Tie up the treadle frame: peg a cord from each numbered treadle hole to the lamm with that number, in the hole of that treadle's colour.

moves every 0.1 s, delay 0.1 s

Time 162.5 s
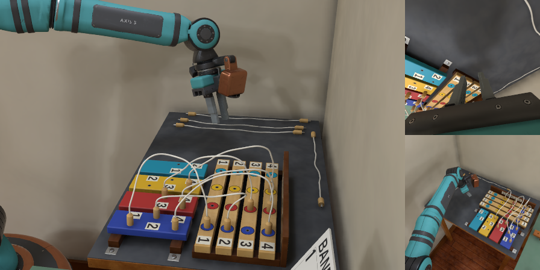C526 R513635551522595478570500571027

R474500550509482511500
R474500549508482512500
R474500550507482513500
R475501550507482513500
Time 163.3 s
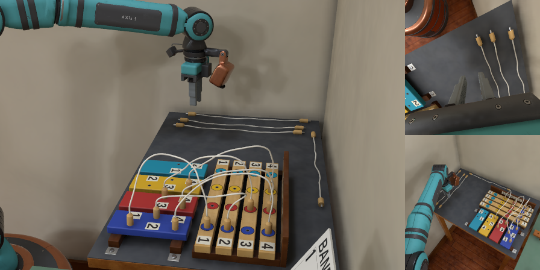C526 R495636587497600500532500595027

R486522527503488510500
R491520515502492507500
hold
hold
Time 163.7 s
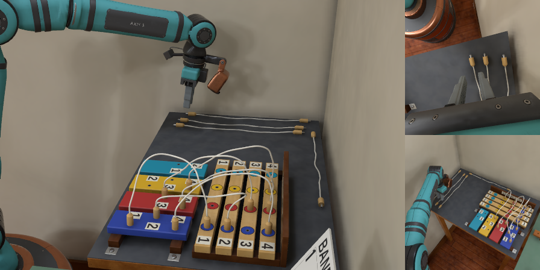C526 R490644598484599502516500599027

R499499500
R499499500500500500500
hold
hold
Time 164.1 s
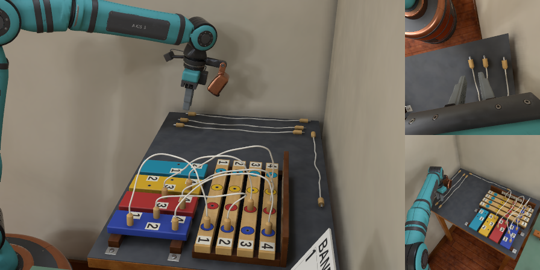C526 R489645599483598503515500599027

hold
R499500499
hold
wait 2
R496507500
